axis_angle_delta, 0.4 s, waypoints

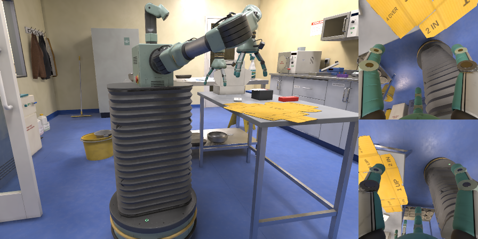R 381 -354 1025, 0 0 -100, -87 49 0, 142, tips 0 -82 147, 71 41 147, -71 41 147. L 452 31 951, 0 0 -100, 0 -100 0, 142, tips 0 82 147, 71 -41 147, -71 -41 147. Base. Camera -227 -1207 1071, 31 92 -25, 95 -32 -1

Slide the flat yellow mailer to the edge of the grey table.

right position: 0.0 0.1 0.0; thumb: 0.0 0.0 0.0; index: 0.0 0.0 0.0; middle: 0.0 0.0 0.0
left position: 0.0 0.0 0.0; rotation: -0.84 -0.54 -0.07 0.1
base: 0.5 -9.2 6.7
